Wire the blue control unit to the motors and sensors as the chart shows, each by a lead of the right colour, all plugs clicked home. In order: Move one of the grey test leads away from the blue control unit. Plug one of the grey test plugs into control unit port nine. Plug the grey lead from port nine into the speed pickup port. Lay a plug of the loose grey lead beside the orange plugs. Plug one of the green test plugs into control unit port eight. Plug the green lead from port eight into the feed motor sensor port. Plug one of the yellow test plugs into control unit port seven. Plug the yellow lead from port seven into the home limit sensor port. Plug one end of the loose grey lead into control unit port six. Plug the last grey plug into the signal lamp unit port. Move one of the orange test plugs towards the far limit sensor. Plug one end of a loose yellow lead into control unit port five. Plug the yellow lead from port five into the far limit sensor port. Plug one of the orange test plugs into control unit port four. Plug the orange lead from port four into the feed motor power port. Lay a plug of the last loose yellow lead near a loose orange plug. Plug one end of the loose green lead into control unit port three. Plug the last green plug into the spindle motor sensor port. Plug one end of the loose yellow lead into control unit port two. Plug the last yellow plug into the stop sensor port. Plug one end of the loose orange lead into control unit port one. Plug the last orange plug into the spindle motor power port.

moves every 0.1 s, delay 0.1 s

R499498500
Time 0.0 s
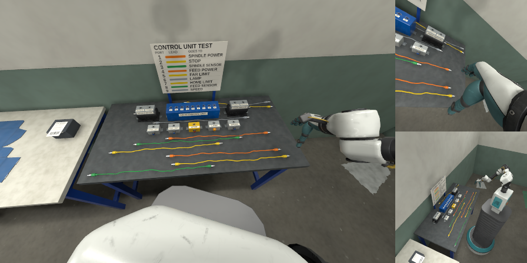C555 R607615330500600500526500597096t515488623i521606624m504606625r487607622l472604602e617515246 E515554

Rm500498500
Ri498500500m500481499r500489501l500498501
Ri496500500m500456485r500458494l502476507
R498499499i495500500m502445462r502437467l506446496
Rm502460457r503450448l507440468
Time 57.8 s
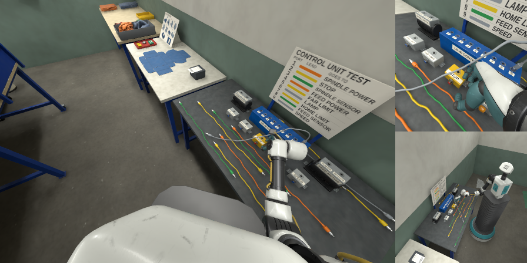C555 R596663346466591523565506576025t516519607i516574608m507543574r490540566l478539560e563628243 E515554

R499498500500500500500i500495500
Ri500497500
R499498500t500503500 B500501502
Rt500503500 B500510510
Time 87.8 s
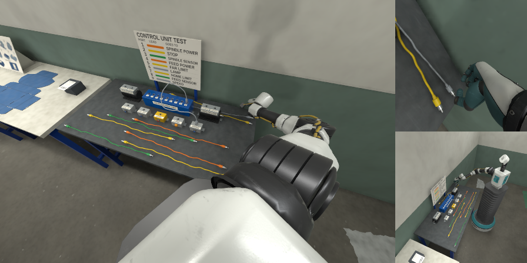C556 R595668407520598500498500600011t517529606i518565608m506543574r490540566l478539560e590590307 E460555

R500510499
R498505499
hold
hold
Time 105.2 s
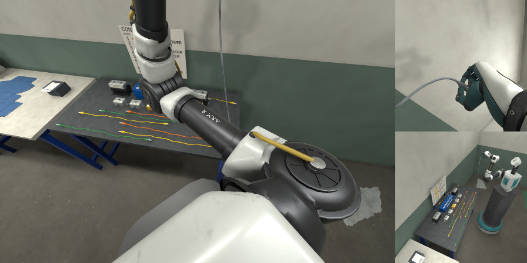C556 R530492355559553561502423564002t517535605i518558608m506545563r490543556l478541551e479555322 E465555

R500498498
R501499498
hold
hold
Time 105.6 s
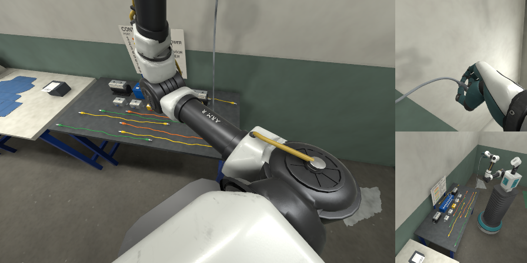C556 R531492355559553561502423564002t517535605i518558608m506545563r490543556l478541551e480555323 E465555

hold
hold
hold
hold
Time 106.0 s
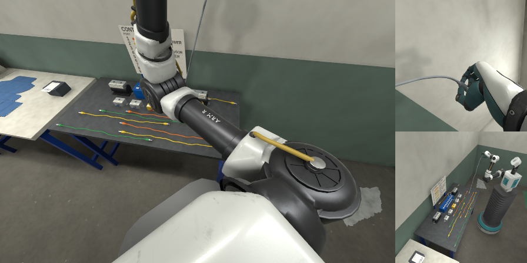C556 R531492355559553561502423564002t517535605i518558608m506545563r490543556l478541551e480555323 E465555

hold
R500497498
hold
hold
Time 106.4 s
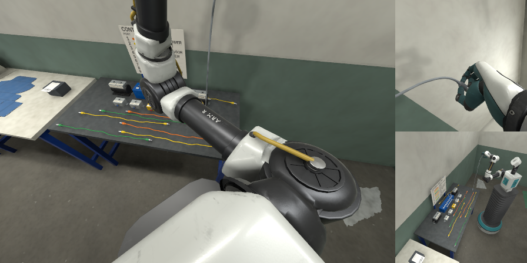C556 R531492355559553561502423564002t517535605i518558608m506545563r490543556l478541551e480555323 E465555

Rt505521488i505478484
hold
hold
B501501500
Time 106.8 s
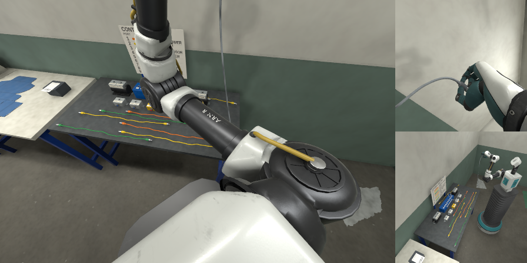C556 R531492355559553561502423564002t517535605i519558608m506545563r490543556l478541551e480555323 E465555

B503506497
B507515494
B512524490
B517532487
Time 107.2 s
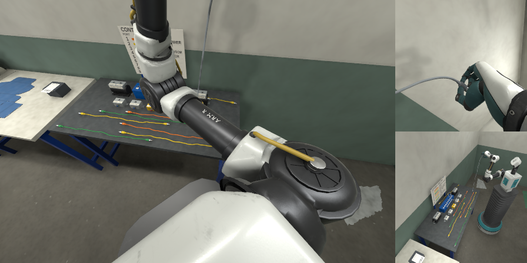C556 R530492355559553561502423564002t517535605i519558608m506545563r490543556l478541551e475555321 E465555

B521540484
R495499500 B524547481
B527552479
B530556477
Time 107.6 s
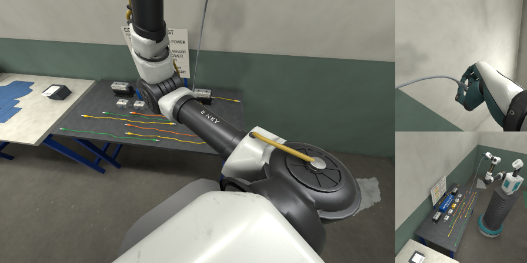C556 R530492355559553561502423564002t517535605i519558608m506545563r490543556l478541551e476555322 E465555

B532559476
B532561475
B533562474
B533561474
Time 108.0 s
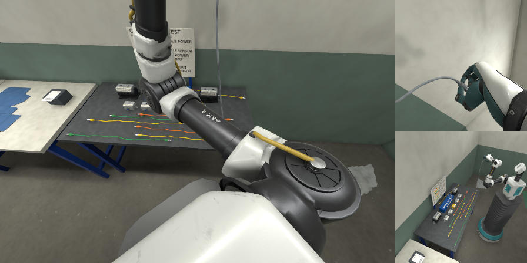C556 R530492355559553561502423564002t517535605i519558608m506545563r490543556l478541551e476555322 E465555

B531559476
B529555478
R503499499500500500500 B527551479
B525546481
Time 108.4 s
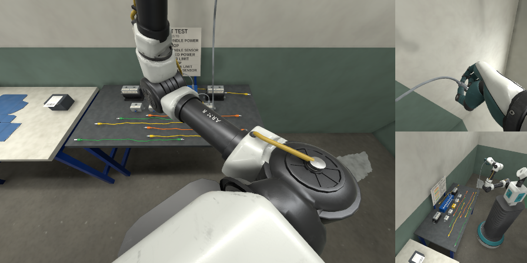C556 R531492355559553561502423564002t517535605i519558608m506545563r490543556l478541551e479555323 E465555

B520538484
B516532487
B512524490
R503498498 B508515494
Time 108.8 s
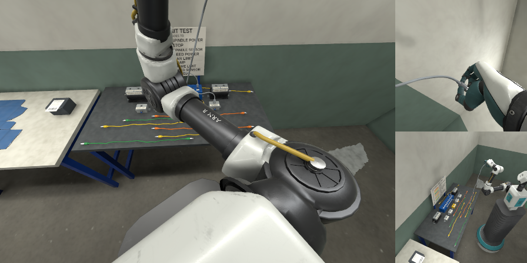C556 R531492355559552561502423564002t517535605i519558608m506545563r490543556l478541551e482555323 E465555

B503507497
hold
hold
hold
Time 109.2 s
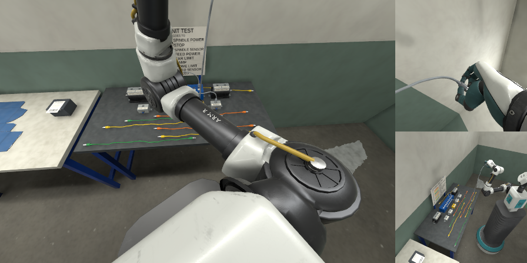C556 R531492355559553561502423564002t517535605i519558608m506545563r490543556l478541551e481555323 E465555

hold
hold
hold
hold
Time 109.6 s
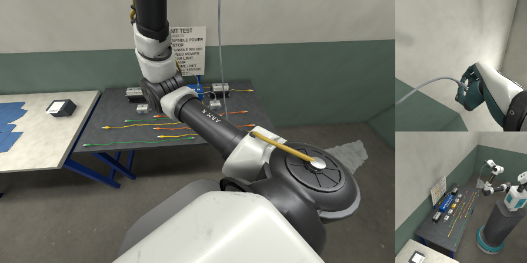C556 R530492355559553561502423564002t517535605i519558608m506545563r490543556l478541551e480555323 E465555

hold
hold
R500498498
E511500
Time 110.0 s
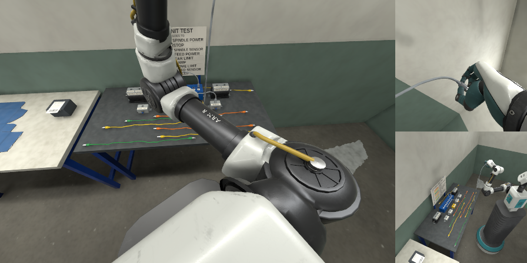C556 R531492355559553561502423564002t517535605i519558608m506545563r490543556l478541551e480555323 E465555

E534500
E557500
E564500
E549500
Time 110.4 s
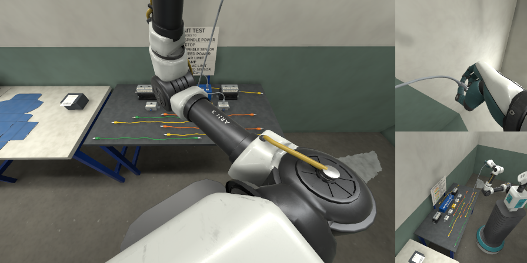C556 R548492350567553552511423563002t517535605i519558608m506545563r490543556l478541551e493555325 E474555

hold
hold
hold
hold
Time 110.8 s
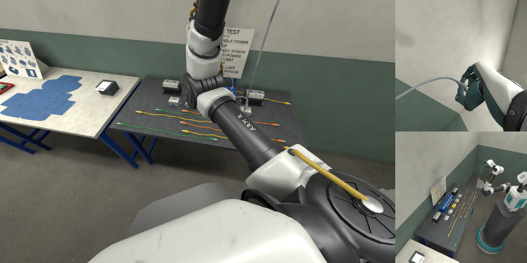C556 R563492342573553543519423561002t517535605i519558608m506545563r490543556l478541551e505555325 E481555

hold
hold
hold
R489498506500497501500
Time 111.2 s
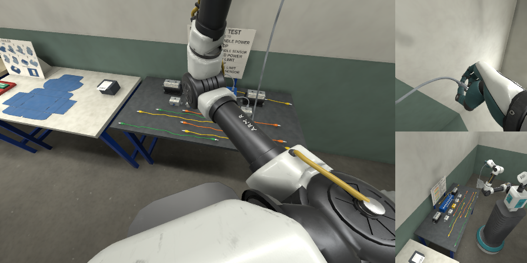C556 R563492342574553543519423561002t517535605i519558608m506545563r490543556l478541551e505555325 E482555

R477498516500494503500
R467498524501491504500
R461498529501490505500
R458498532501489505500
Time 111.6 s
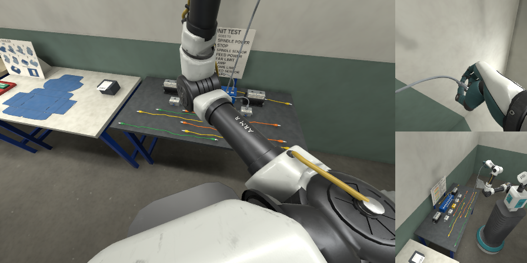C556 R555492349568555548517424562002t517535605i519558608m506545563r490543556l478541551e501555323 E482555

R459498533501488505500
R460498532501488505500
R460498532501488506500
R458498533501488506500
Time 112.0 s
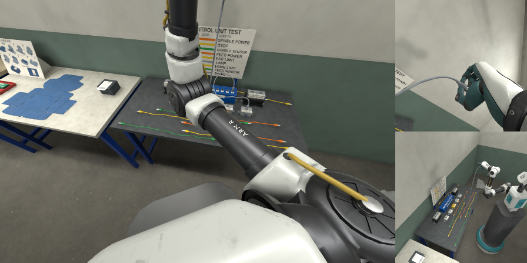C556 R536492366553560560512424564002t517535605i519558608m506545563r490543556l478541551e495556319 E482555

R459498532501488505500
R458498533501488505500
R459498532501488506500
R459498532501488506500
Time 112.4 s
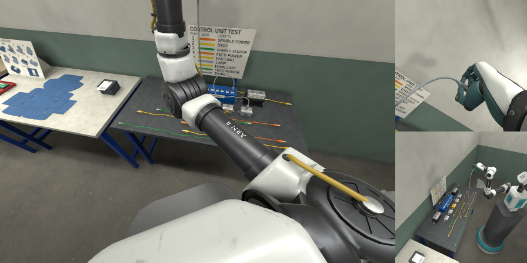C556 R518492382538563568507425566002t517535605i519558608m506545563r490543556l478541551e494555318 E482555

R459498532501488505500
R459498532501488505500
R459498533501488506500
R460498533501489506500
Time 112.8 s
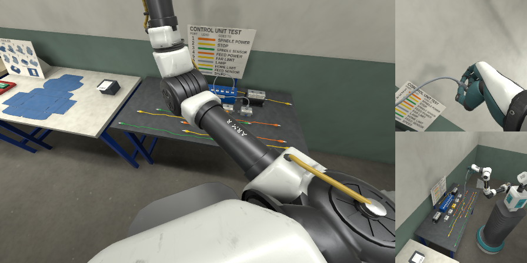C556 R500492397520565573501425566002t517535605i519558608m506545563r490543556l478541551e494551318 E482555

R460498533501489505500
R460498533502488505500
R461497532502488506500
R466497528501490505500t506521488
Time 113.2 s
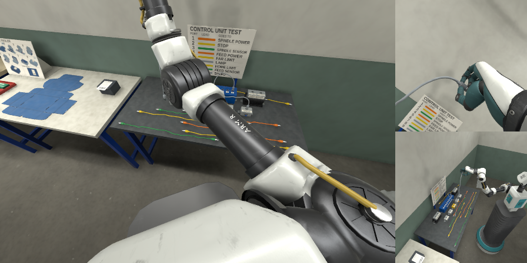C556 R483492412503565576496424565002t517535605i519558608m506545563r490543556l478541551e496545319 E482555

R473497522501492504500
R485497511
R495497502501498501500
hold
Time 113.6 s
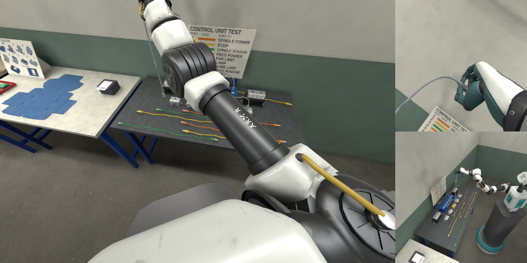C556 R473492420493565576494424565003t519534606i519558607m506545563r490543556l478541551e497539319 E482555

R500498497
hold
hold
hold
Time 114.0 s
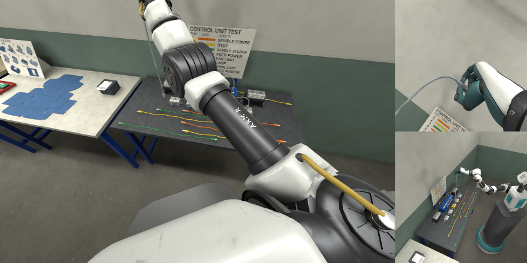C556 R473492420493565576494424564003t520534606i519558607m506545563r490543556l478541551e497540320 E482555

hold
hold
hold
hold
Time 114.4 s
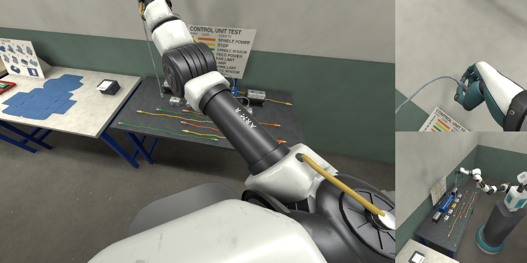C556 R473492420493565576494424564003t520534606i519558607m506545563r490543556l478541551e497540320 E482555

hold
hold
hold
hold
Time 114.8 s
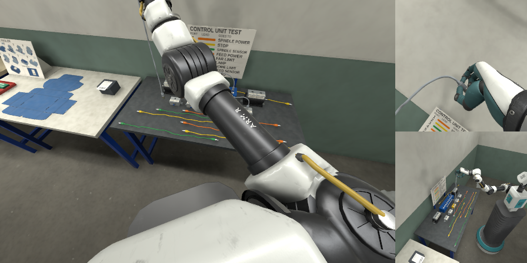C556 R473492420493565576494424564003t520534606i519558607m506545563r490543556l478541551e497540320 E482555

hold
hold
Rt502522487i505479484
hold
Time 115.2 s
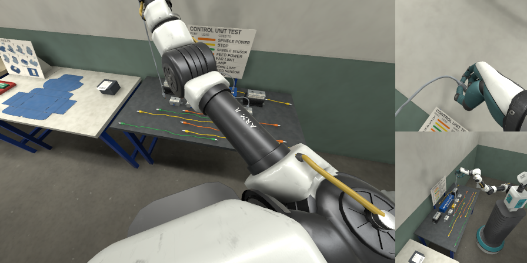C556 R473492420493565576494424564003t520534606i519558607m506545563r490543556l478541551e497540320 E482555

hold
hold
hold
hold
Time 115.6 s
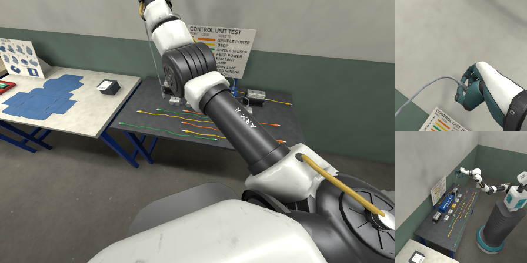C556 R473492420493565576494424564003t519534606i518558607m506545563r490543556l478541551e497540320 E482555

R499509498
R499522498
R499535499
R499541499
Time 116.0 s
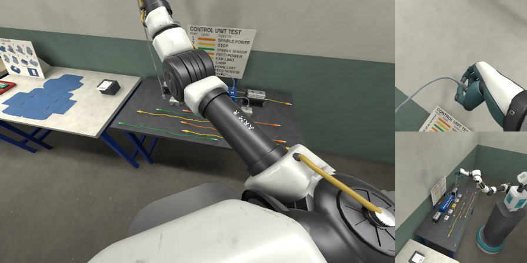C556 R473498420493564576494424564003t519534606i518558607m506545563r490543556l478541551e496548320 E482555

R498545498
R498545497
R500542497
R500538498
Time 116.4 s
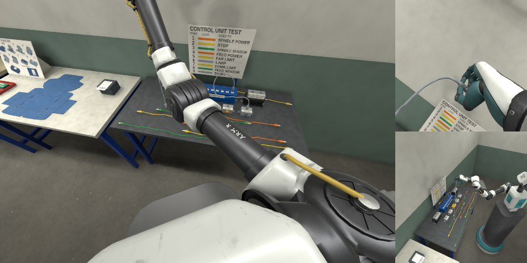C556 R473518420493564576494424564003t519534606i518558607m506545563r490543556l478541551e495566316 E482555

R500529498
R501520498
R502512497
R502508497
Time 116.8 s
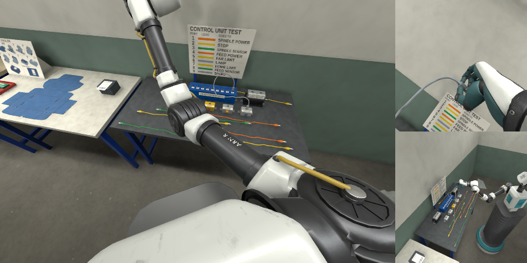C556 R474530420493564576494423564003t519534606i518558607m506545563r490543556l478541551e495574314 E482555

R501506497
R501506497
R502506497
R502506497
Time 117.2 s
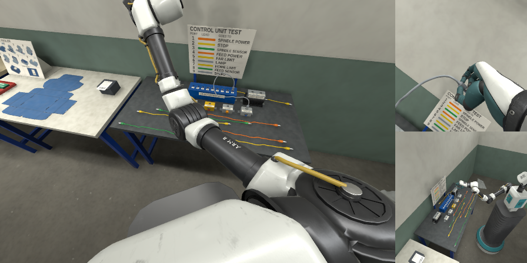C556 R475533419493565576494424564003t519534606i518558607m506545563r490543556l478541551e495577313 E482555

R502506498
R502507498
R502507497
R502506497
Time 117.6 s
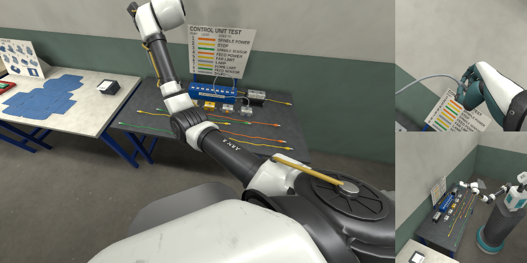C556 R476537419493565576494424564003t519534606i518558607m506545563r490543556l478541551e496580312 E482555

R502506497
R502506497
R505506496
R510506495499500500500
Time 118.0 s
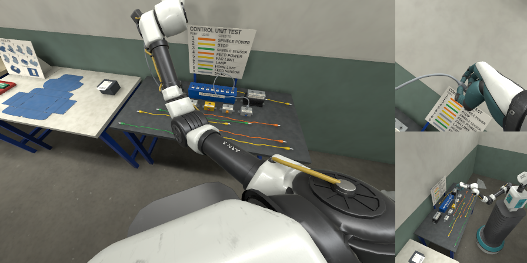C556 R477540419493564576494424564003t519534606i518558607m506545563r490543556l478541551e496583311 E482555

R521507491497501500500
R533508487495502500500
R543511484493502500500
R547513483492503501500
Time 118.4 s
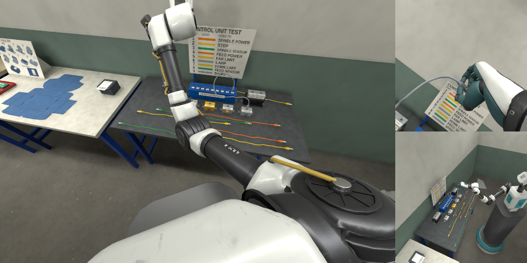C556 R488545415494568573495427568003t519534606i518558607m506545563r490543556l478541551e502589311 E482555

R548516482492503501500
R548519482492503500500
R546521483492503500500
R545523484492503500500
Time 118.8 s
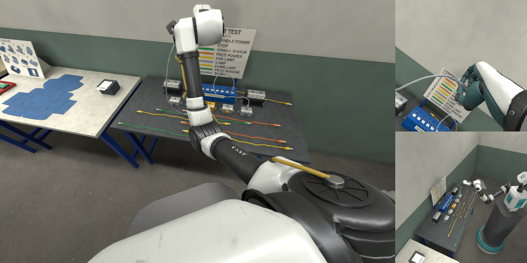C556 R509553407496576565499435576003t519534606i518558607m506545563r490543556l478541551e514597312 E482555

R544525484492503500500
R544526484492503500500
R543528484492502500500
R542529484492502500500
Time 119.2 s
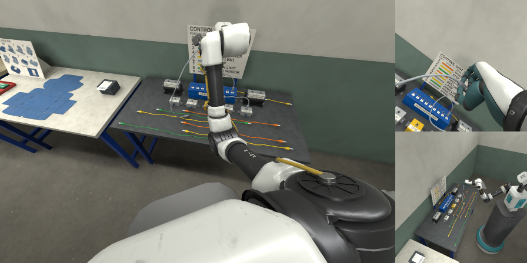C556 R528565401498583556502444583003t519534606i518558607m506545563r490543556l478541551e534606310 E482555

R541531485492503500500
R540532485492503501500
R539533486491503501500
R538533486492503500500
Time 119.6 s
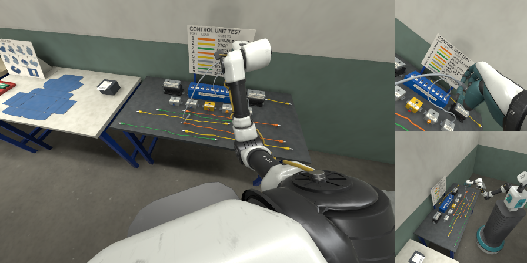C556 R545579394499589546506454589003t519534606i518558607m506545563r490543556l478541551e560611303 E482555

R537535487492503500500
R536537487492503500500
R536538487492503501500
R534538487492502501500
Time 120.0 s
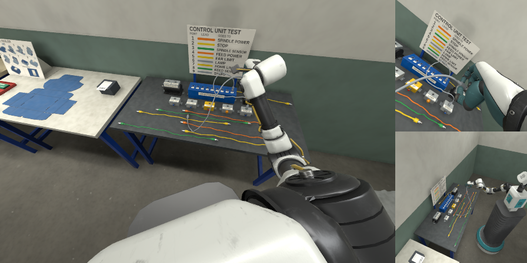C556 R561596389500594535510465593003t519534606i518558607m506545563r490543556l478541551e589606288 E482555

R533540488492502500500
R531540490493503500500
R530542490492503500500t502521487i505479483
R529542490492502500500
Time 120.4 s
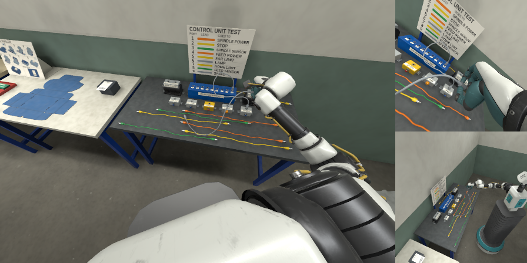C556 R575614384501597524514476596003t519534606i518558607m506545563r490543556l478541551e608590277 E482555

R528543491492502500500
R528545492492503501500
R526546492493503501500
R525547492493503500500
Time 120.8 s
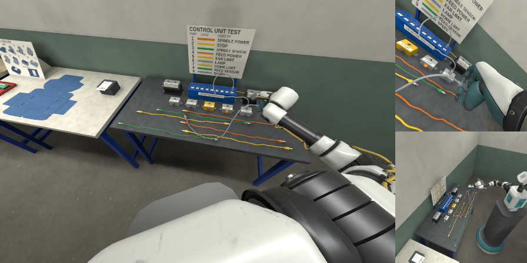C556 R587633379500599513518488598003t518534606i519558607m506545563r490543556l478541551e611589272 E482555

R523548492493502500500
R521548493494502500500
R519548493496502500500
R516547493497501499500
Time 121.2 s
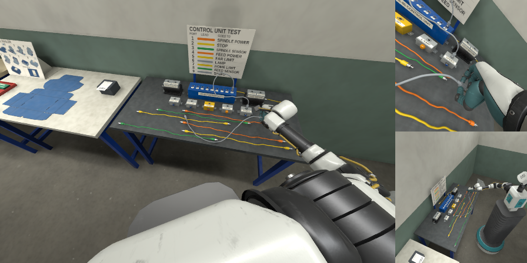C556 R597654376499600503521497598003t518534606i519558607m506545563r490543556l478541551e604600270 E482555

R513541495
R509535496499501500500
R506529497
R504526498
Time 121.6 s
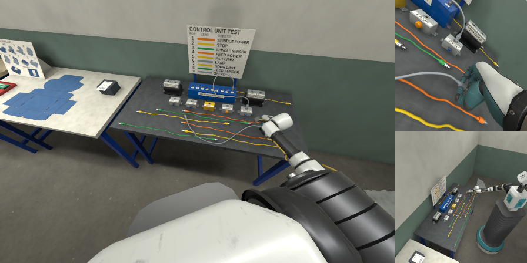C556 R603672374499600500522500598003t518534606i519558607m506545563r490543556l478541551e596608270 E482555

R503521498
R502517498
R501509499
hold
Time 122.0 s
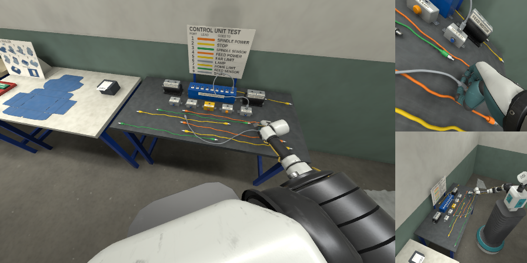C556 R604681373499600500522500598003t518534606i519558607m506545563r490543556l478541551e592612271 E482555

hold
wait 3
R500498501
hold
hold
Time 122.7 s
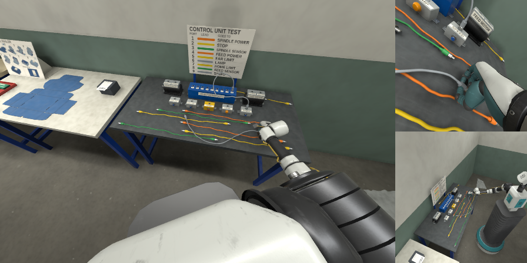C556 R605681373500600501522500598003t518534606i519558607m506545563r490543556l478541551e591612271 E482555

R499498500
hold
Rt501517491i503483488
Rt500506498i501493497
Rt500499500i499501500
